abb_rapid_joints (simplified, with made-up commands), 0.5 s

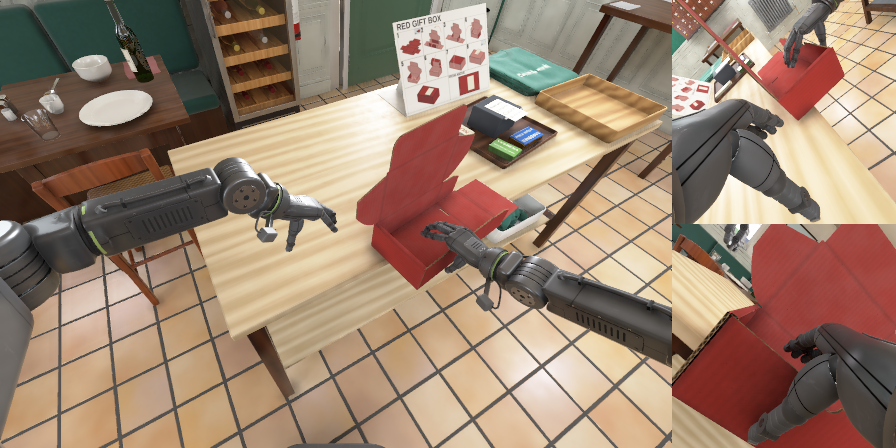R joints 35 62 -71 95 46 8 15, 530 -228 838, 43 33 -84, 67 51 54, 81, tips 12 -10 103, 18 88 105, 3 89 106, -11 90 102, -23 87 86. L joints 67 39 -83 99 77 -46 -4, 513 48 912, -4 -6 -100, -49 87 -4, 81, tips 12 11 103, 18 -90 104, 3 -89 105, -11 -90 102, -24 -88 86. Torso joints 752. Base. Head 0 50. Camera 130 -1 1417, 64 0 -77, 0 -100 0
T_ROB_R: MoveAbsJ [35.5,62.2,-71.1,94.7,45.7,7.6,15.4], v10, fine, tool0;
T_ROB_R: g_MoveTo 80.6;
T_ROB_R: Set_thumb [12.5,-10.3,103.0];
T_ROB_R: Set_index [17.6,88.0,104.6];
T_ROB_R: Set_middle [3.5,89.5,105.5];
T_ROB_R: Set_ring [-10.5,90.2,102.0];
T_ROB_R: Set_little [-23.2,86.8,86.3];
T_ROB_L: MoveAbsJ [67.2,39.4,-82.6,98.5,77.3,-46.4,-3.5], v10, fine, tool0;
T_ROB_L: g_MoveTo 80.6;
T_ROB_L: Set_thumb [12.5,10.9,103.1];
T_ROB_L: Set_index [17.8,-89.5,104.1];
T_ROB_L: Set_middle [3.2,-89.4,105.4];
T_ROB_L: Set_ring [-10.6,-90.0,102.3];
T_ROB_L: Set_little [-23.7,-87.5,85.9];
Set_torso [752.1];
Set_base [0.0,0.0,0.0];
Set_head [-0.1,50.3];

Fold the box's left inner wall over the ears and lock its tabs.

T_ROB_R: MoveAbsJ [41.1,57.4,-74.7,89.7,44.5,6.6,17.7], v60, fine, tool0;
T_ROB_R: Set_thumb [11.8,-9.7,103.4];
T_ROB_R: Set_index [17.7,89.4,103.9];
T_ROB_R: Set_middle [3.5,89.6,105.5];
T_ROB_R: Set_ring [-10.9,89.7,102.3];
T_ROB_R: Set_little [-23.1,87.7,86.0];
T_ROB_L: g_MoveTo 80.3;
T_ROB_L: Set_thumb [12.4,10.8,103.1];
T_ROB_L: Set_index [17.9,-89.4,104.5];
T_ROB_L: Set_middle [3.3,-89.9,104.8];
T_ROB_L: Set_ring [-10.6,-90.3,102.3];
T_ROB_L: Set_little [-23.7,-87.0,86.1];
Set_base [-0.1,0.1,0.0];
